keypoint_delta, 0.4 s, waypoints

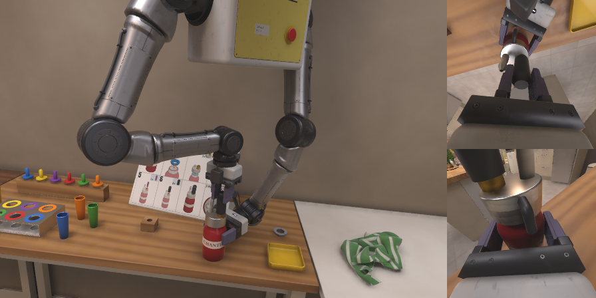R 15 525 806, -70 8 -70, -71 0 71, 73. L 25 389 794, 0 100 0, 84 0 -54, 30. Base. Camera 606, 2 29 96, 100 -7 0

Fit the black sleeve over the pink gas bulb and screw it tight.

R499500500492500509510499491 L500500500463500488537500511
